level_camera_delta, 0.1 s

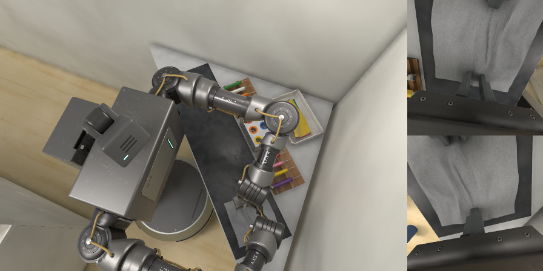R 152 1136 9, 1 100 -1, 95 0 31, 0. L 110 1136 136, 0 100 0, -95 0 -31, 19. Base. Camera 1969, -5 93 35, 100 6 0

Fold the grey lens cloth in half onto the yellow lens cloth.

R500502500500500500500 L500504501500500500499 B500500500
